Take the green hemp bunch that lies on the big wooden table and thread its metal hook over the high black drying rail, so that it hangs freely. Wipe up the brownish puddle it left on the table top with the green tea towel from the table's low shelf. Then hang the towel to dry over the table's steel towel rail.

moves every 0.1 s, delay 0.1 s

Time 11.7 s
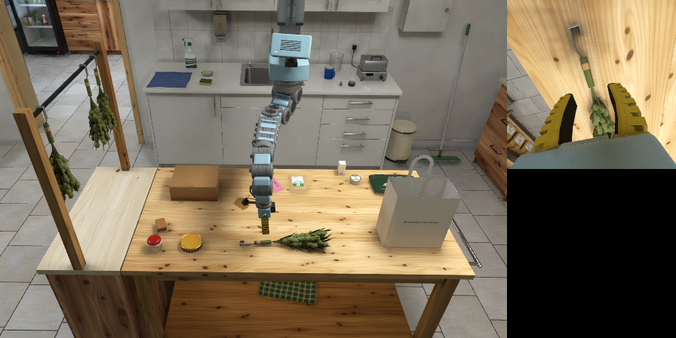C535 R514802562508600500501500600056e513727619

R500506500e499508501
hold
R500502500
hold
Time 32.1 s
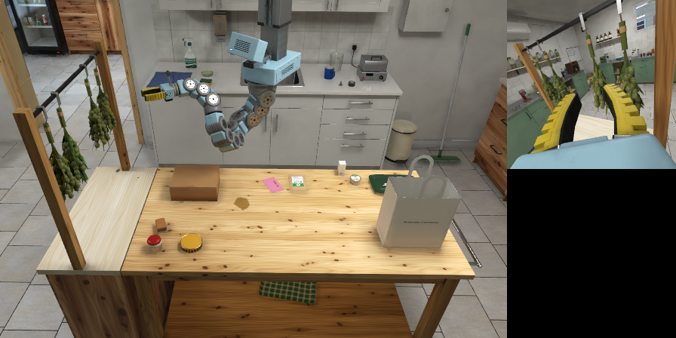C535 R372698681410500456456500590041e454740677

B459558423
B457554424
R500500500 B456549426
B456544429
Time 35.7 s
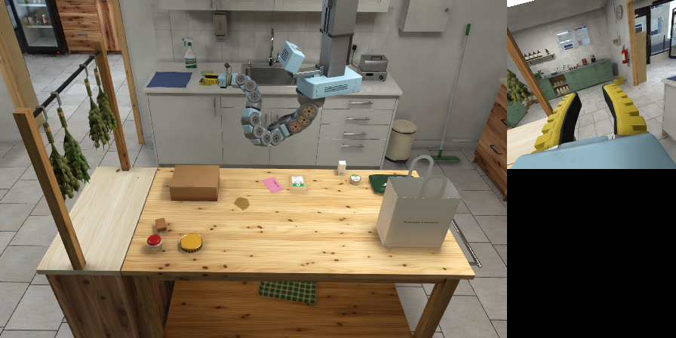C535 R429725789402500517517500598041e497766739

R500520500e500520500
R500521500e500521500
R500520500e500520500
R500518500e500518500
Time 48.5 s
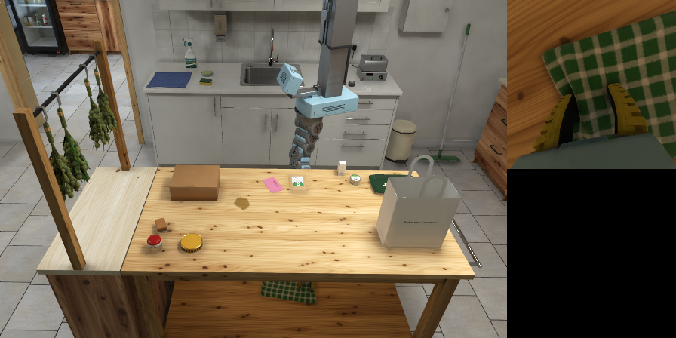C535 R579975616494594466402501519052e583882685

hold
hold
R500502502501500501490
R500503502501500501490
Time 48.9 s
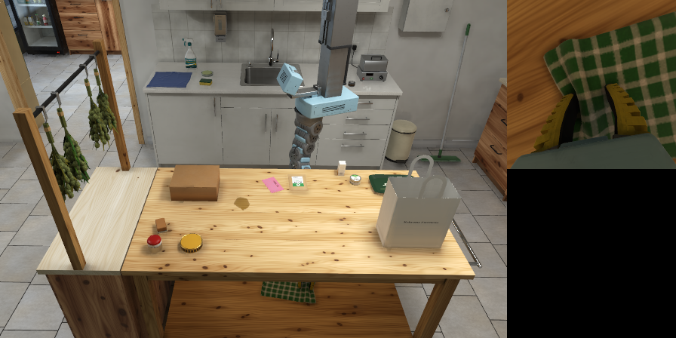C535 R579975616493594466402500519040e584882685

R500503501500500500490
R499502501500500500490
R498502502501500501490
R499502502501500501490
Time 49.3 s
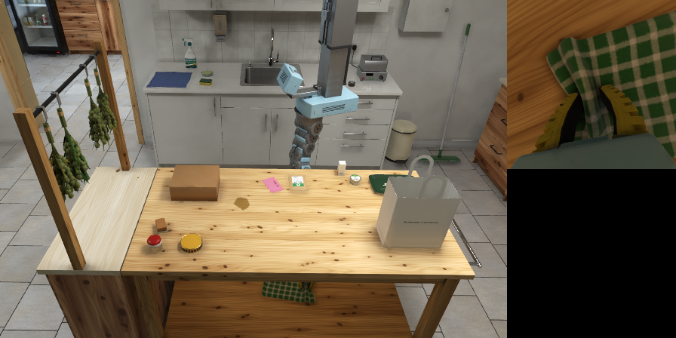C535 R579975616494594466402500520030e583882685

R500502501500500500490
R500503501500500500490
R500503501500499501490
R501502501500499500492
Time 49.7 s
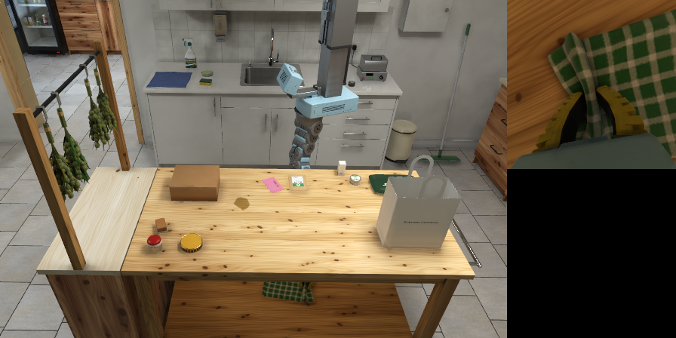C535 R578975616493594466402500520016e583882685

R502502501500500500492
R501502502501500500494
hold
hold
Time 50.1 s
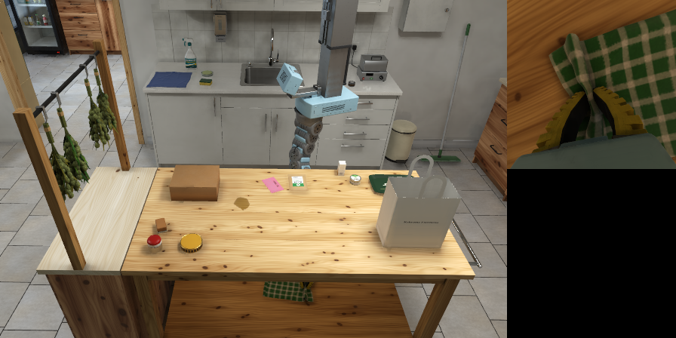C535 R578975616493594467402499519006e583882685

R501502500
hold
R500502500500500500490
hold
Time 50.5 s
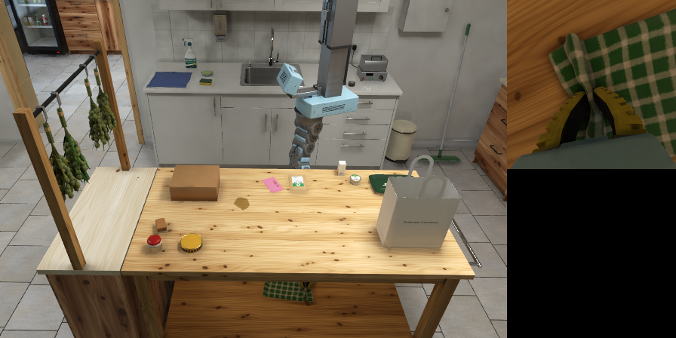C535 R578975616493594467402499519005e583882685

R501502500
hold
hold
hold
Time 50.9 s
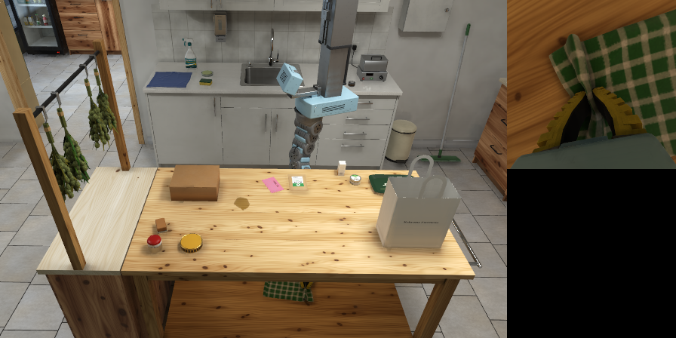C535 R578975616493594467402499519003e584882685

R501499503498499499500
R500496507496498499500
R499495510495497500500
R497495510495497501500
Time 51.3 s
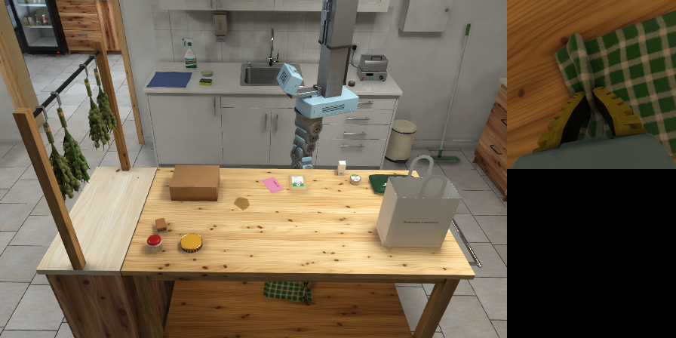C535 R579974618495593463401501517002e587883689

R495493508495498501500e521504517
R496493508495498501500e519504516
R496492511494497502500e518503518
R494489516492496502500e521502523
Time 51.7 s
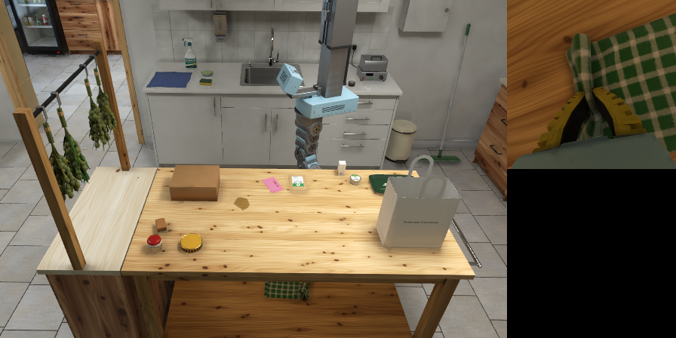C535 R577970621496589456401501513002e596884696

R493487520491495501500e520503527
R487486523491497502500e516504528
R476484525491499502500e507506528
R466485525493503502500
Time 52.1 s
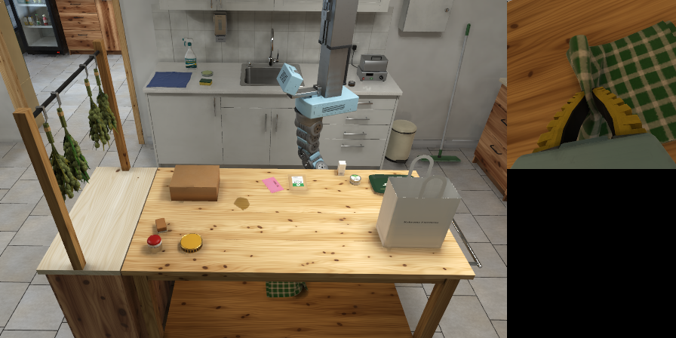C535 R571963632497582442400502507002e605885710

R457488524496507502500
R454490523498509501500
R452490523499510501500
R452491524500511501500
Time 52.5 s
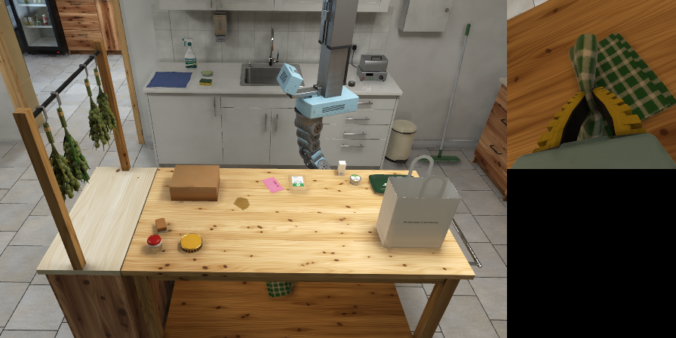C535 R555958641490579439401501517002e602887716

R453492524500511501500
R453491524500511500500
R453490525500511500500
R454489526500511501500e484499501
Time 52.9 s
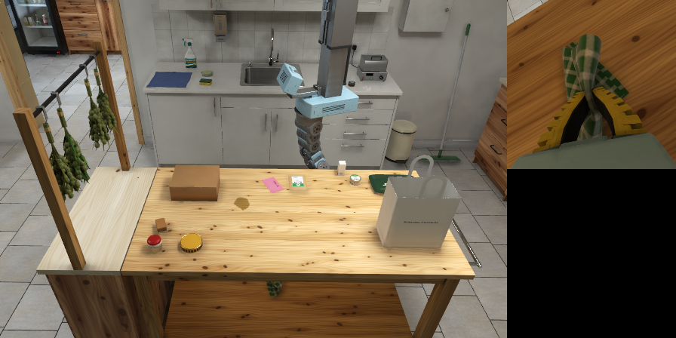C535 R532954653479578441406501534002e593888719

R456489528500511501500e484499501
R458488529500511500500e484499503
R459487530500510500500e483499503
R459486531500510501500
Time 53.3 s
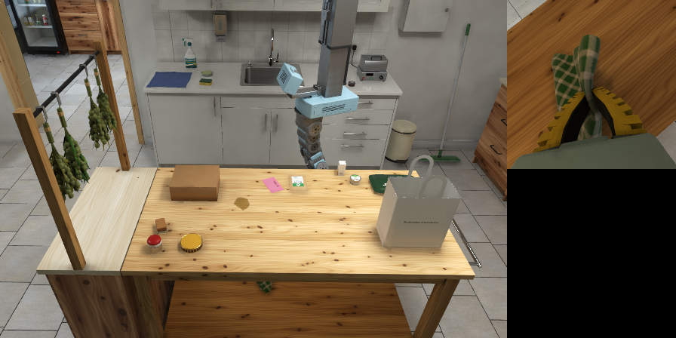C535 R515949665471578445412501547002e588888720

R460485532500511501500
R462484534500511501500
R464484534500511500500
R465484535500511500500
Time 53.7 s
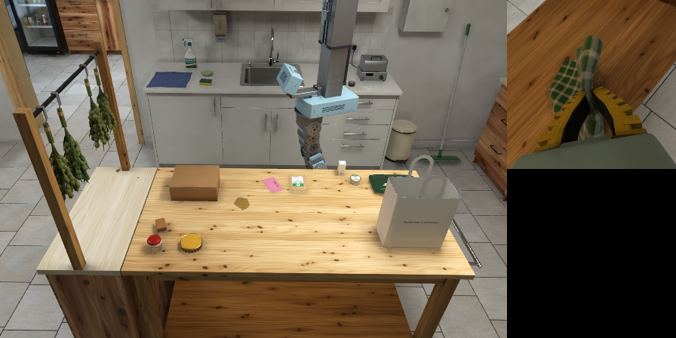C535 R498942679462577449420500560002e580888722

R465482536500511501500e481496502
R466482537500511501500e481495502
R468483536500510500500e480495504
R469482537500510500500e479495505
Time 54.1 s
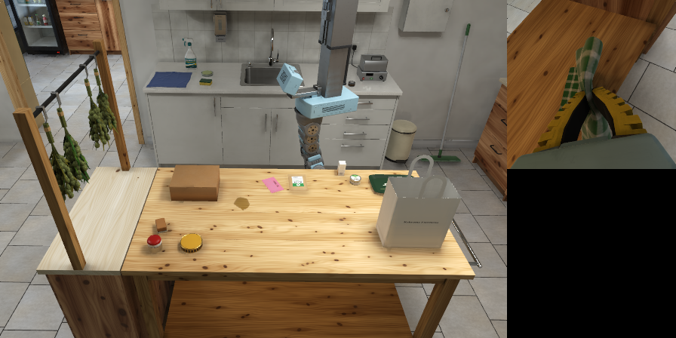C535 R482934697453577456432500573002e570886724

R469480539500511501500
R469479539500511501500
R470480539500510501500e475493505
R470480539500510501500e474490502
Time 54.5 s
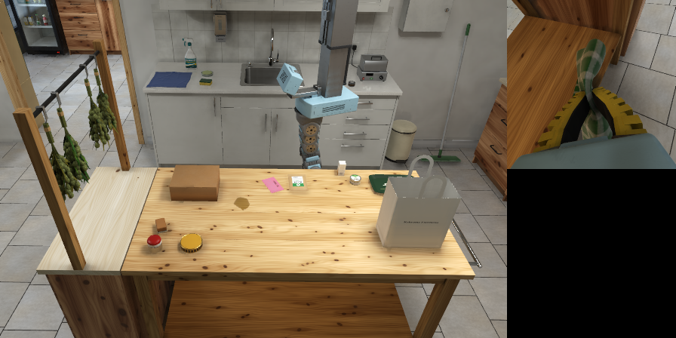C535 R470926713446576463443500582002e562884727

R471479538500510501500e473490503
R472478537500510500500
R471476536499510501500
R470475535499510501500
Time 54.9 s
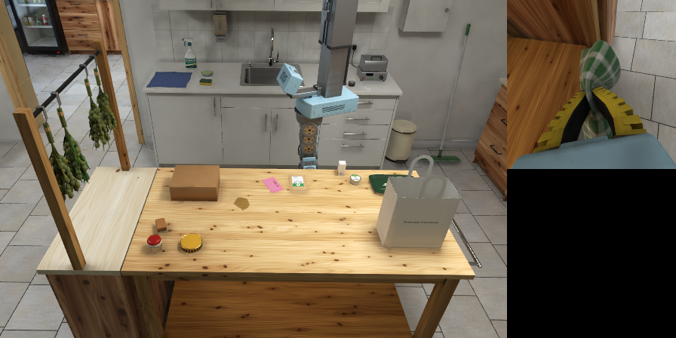C535 R457916730441575471456500590002e550880729

R471474535500509501500
R471472534500509502500
R470470533499509502500
R471469529499508502500
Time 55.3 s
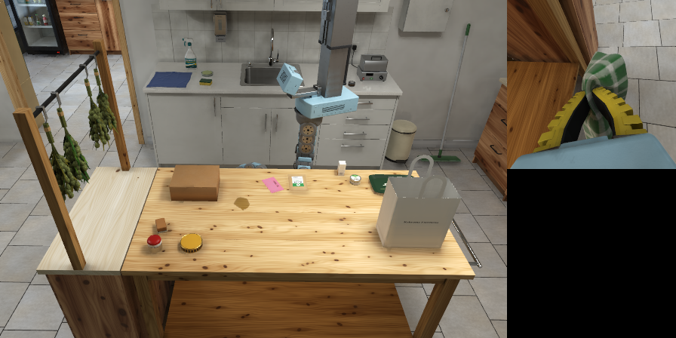C535 R443903747435573480471500596002e533874736

R471466527500507503500
R472463524500506503500e470480509
R472460520499505504500
R472457515499504504500
